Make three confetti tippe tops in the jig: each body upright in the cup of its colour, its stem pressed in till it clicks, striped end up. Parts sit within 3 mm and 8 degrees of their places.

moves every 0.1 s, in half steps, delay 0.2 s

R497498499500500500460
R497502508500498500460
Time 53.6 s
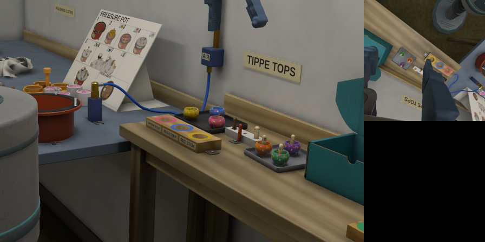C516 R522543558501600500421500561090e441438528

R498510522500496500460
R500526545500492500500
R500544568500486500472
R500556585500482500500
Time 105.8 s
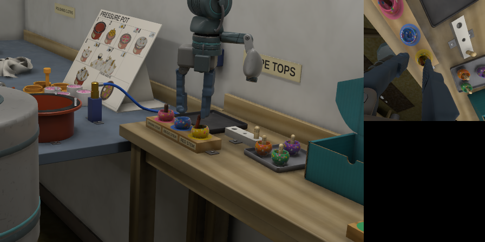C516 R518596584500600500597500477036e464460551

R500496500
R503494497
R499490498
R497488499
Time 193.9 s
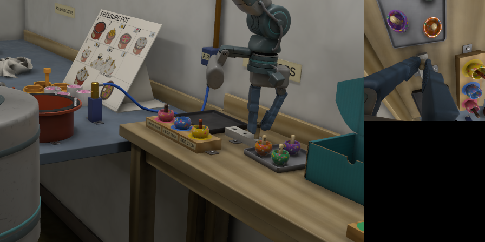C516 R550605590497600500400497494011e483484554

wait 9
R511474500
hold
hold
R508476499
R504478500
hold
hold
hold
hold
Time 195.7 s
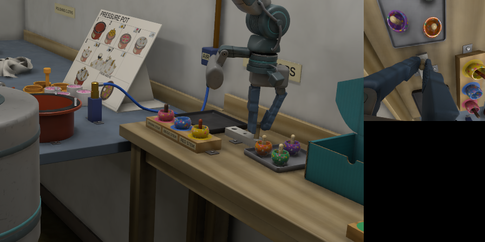C516 R550605590498600500400498494011e483483554

hold
hold
hold
hold
hold
hold
hold
hold
hold
hold
R504478500
hold
hold
hold
hold
hold
hold
hold
hold
hold
hold
hold
hold
hold
hold
hold
hold
hold
hold
hold
hold
hold
hold
R504478500
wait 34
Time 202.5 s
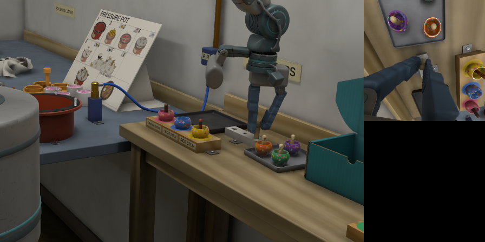C516 R550605590498600500400498494011e482483554

hold
hold
hold
hold
hold
hold
hold
hold
hold
hold
hold
hold
hold
hold
hold
hold
R504478500
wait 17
R497498499
hold
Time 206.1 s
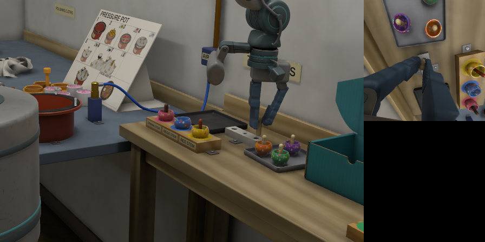C516 R551602590500600500400500494011e482482554

hold
hold
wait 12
R496494500
hold
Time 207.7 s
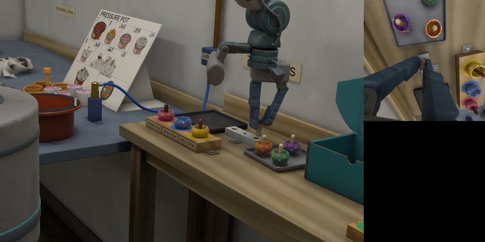C516 R551603590500600500400500494011e482482554

hold
R498498501
hold
R497494499
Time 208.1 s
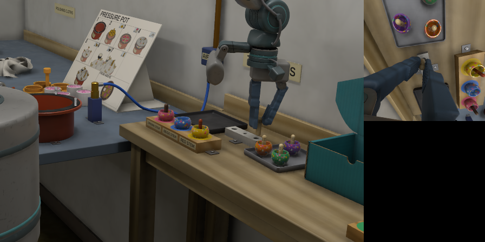C516 R551602590500600500400500494011e482482554

R496482500
R494470500
R482462503
R466462506
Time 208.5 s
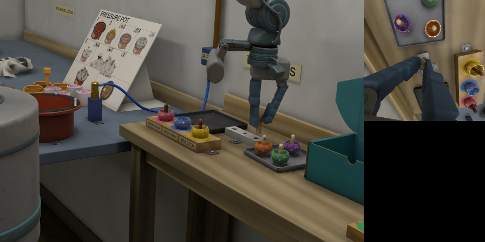C516 R550600590500600500400500494011e481480553

R442468511
R420478515
R403488520
R394494521
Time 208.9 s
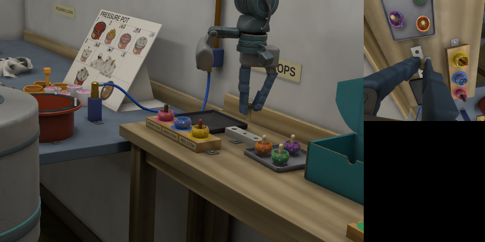C516 R540594592500600500400500494011e474471554

R393498521
R394498521
R406500518
R422502514
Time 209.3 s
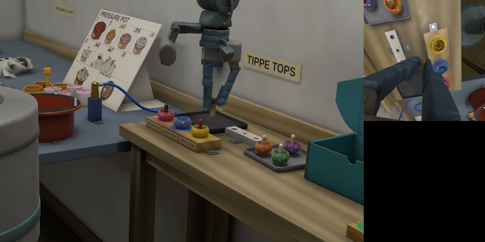C516 R518594597501600500400501494011e463462557

R446506510
R470508505
R487506500
R494502500
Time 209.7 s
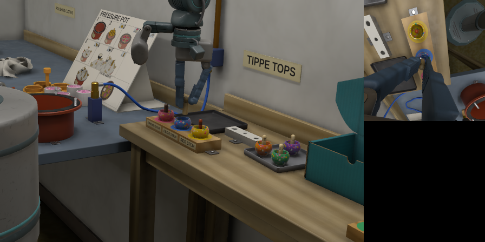C516 R506595599500600500400500494011e458459559

hold
hold
hold
R500506500
R500516500
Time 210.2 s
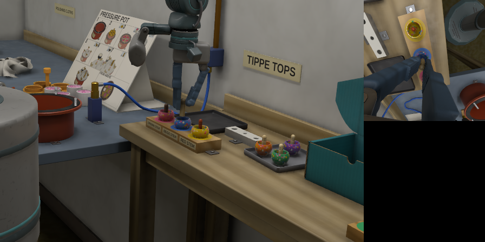C516 R506596599500600500400500494011e458459559

R500520500
R497516499
R497514499
R497512499499500498500
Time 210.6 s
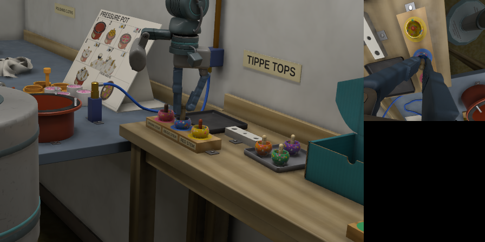C516 R506600599500600500400500494011e460461560

hold
hold
hold
R497498499500500500512
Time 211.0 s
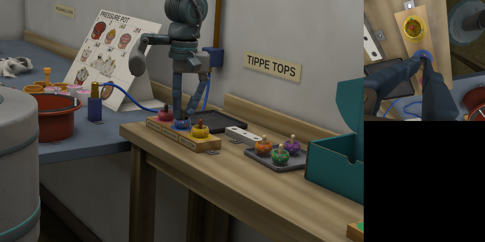C516 R506602599500600500400500494011e460462561

hold
hold
hold
R497496499
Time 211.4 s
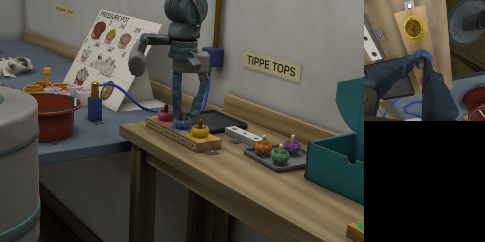C516 R506602599500600500400500494023e460462561

R496490500
R496482500
R496470500
R496462500
R497466499
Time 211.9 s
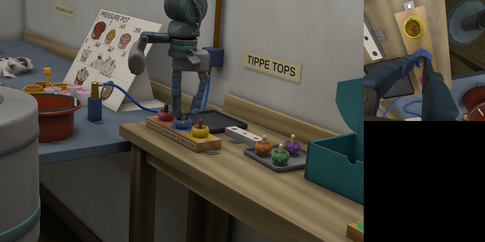C516 R506600599500600500400500494023e459460560

R497476499
hold
hold
hold
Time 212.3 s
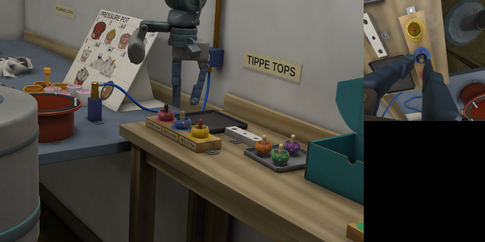C516 R505594599500600500400500494023e457458558

R497496499
hold
hold
hold
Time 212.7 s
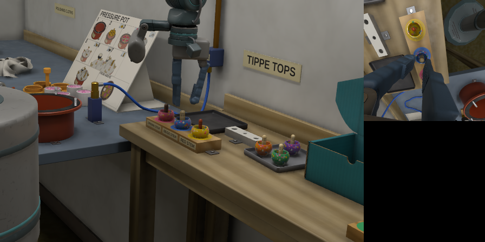C516 R505594599500600500400500494023e457458558

R508500499
R516502498
R516504498
R510506498
R504506499
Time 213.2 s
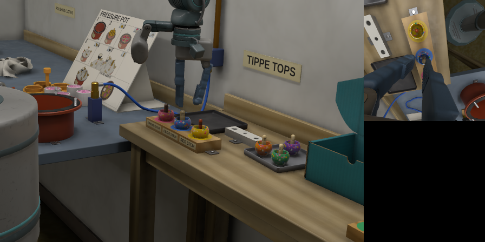C516 R508594599500600500400500494023e458459559

R499506498500500500500
R497508499
R497512499
R497514499
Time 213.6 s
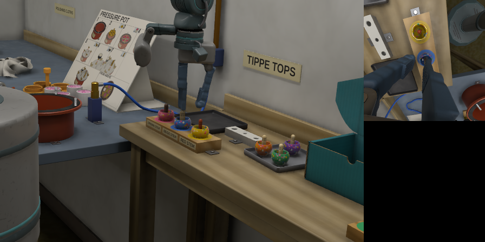C516 R509596599500600500400500494023e460461559

R495518498
R494524496
R494528496
hold
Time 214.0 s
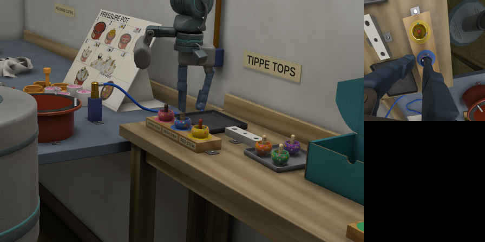C516 R509597599500600500400500494023e460461560

R494530496
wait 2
R497516497
R496504500
R493494498
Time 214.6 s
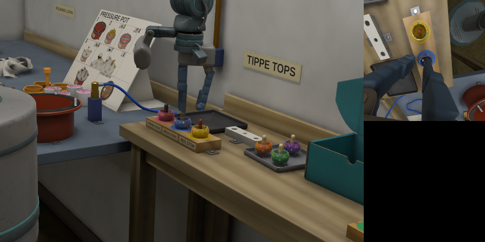C516 R509597599500600500400500494023e460461560

R489486498
R480486497
R475496497
R482514498
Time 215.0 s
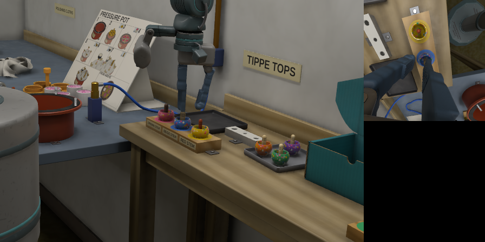C516 R508596599500600500400500494023e458460559

R492526501
R500526500
R504516499
R501506497
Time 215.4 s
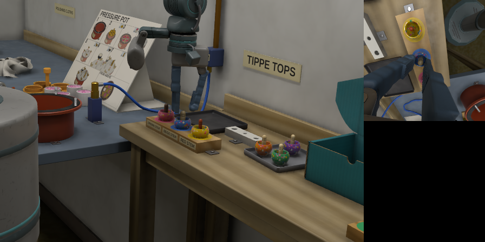C516 R505600599500600500400500494023e459461561

hold
hold
R498498501500500500486
hold
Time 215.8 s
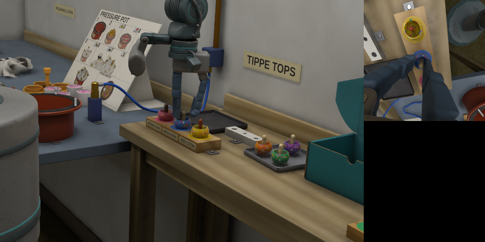C516 R506601599500600500400500494023e460462561

hold
hold
hold
hold
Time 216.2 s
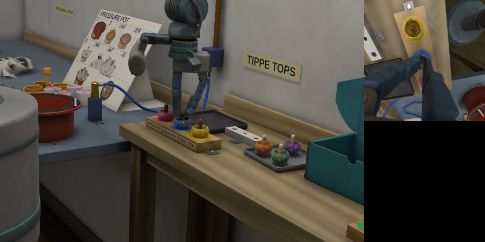C516 R506601599500600500400500494011e460462561

R497494499500500500497
R497492499
R499492498
R499492498
hold
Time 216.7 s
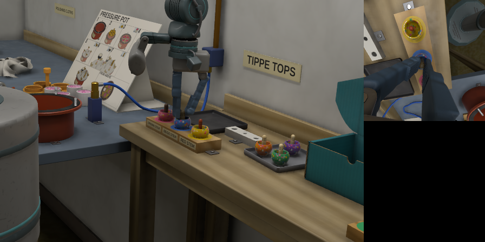C516 R506601599500600500400500494011e460462561

hold
hold
R498500501
R498502501
R497504499
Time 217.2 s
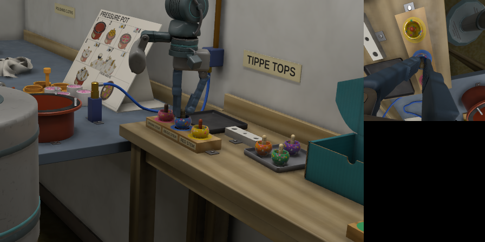C516 R506600599500600500400500494011e460462561

R497502499500500500511
R497500499
hold
hold
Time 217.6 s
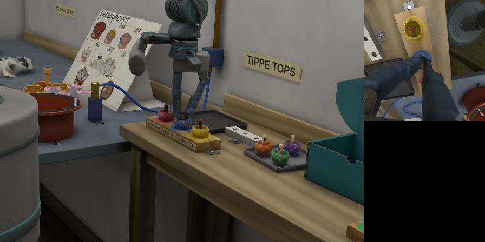C516 R506601599500600500400500494011e460462561

R497496499
R496484500
R493466498502500499540
R491438499502500499540
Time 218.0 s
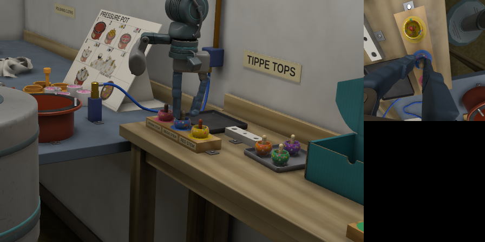C516 R506601599499600500400499494022e460462561

R489416498500500500540
R482408498500500500530
R476418498
R480442499
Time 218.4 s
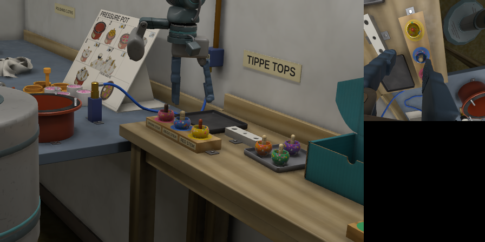C516 R504588599500600500400500494065e452453555

R487464499498500501500
R493484498
hold
R497498499
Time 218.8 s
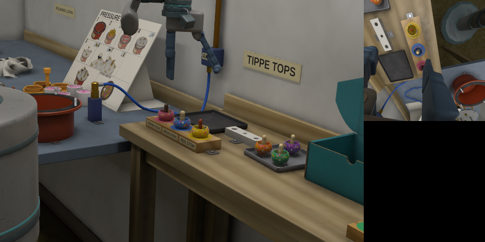C516 R501577599500600500400500494090e447448552

hold
hold
hold
hold
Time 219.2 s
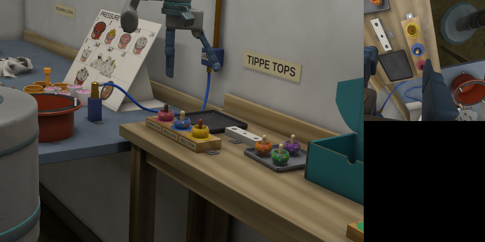C516 R501577599500600500400500494090e447448552

hold
hold
hold
hold
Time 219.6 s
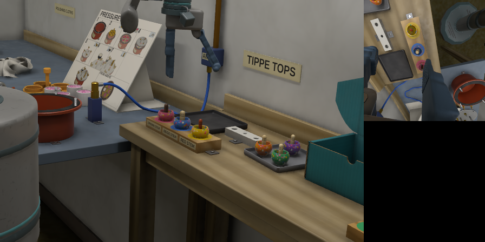C516 R501577599500600500400500494090e447448552

done
